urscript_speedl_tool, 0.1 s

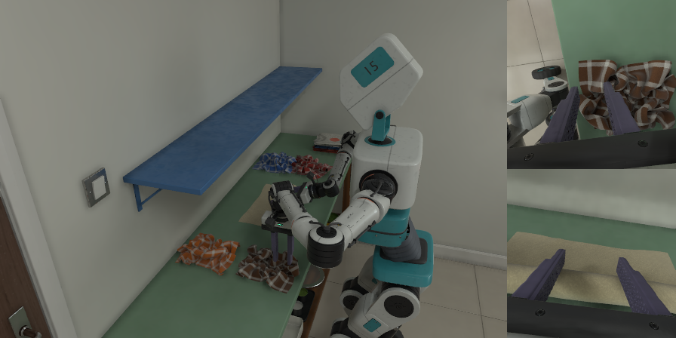R 74 953 1621, -88 34 34, 36 0 93, 80. L 65 881 1095, 0 100 0, -93 0 36, 38. Base. Camera 999, -2 44 90, 100 4 0

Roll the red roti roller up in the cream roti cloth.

speedl(in_tool([-0.010, -0.003, 0.008, 0.00, 0.00, 0.00]), a=5) # right
rq_move(95) # right
speedl(in_tool([0.000, 0.000, 0.000, 0.00, 0.00, 0.00]), a=5) # left
rq_move(179) # left
set_base([0.000, 0.000, 0.00])
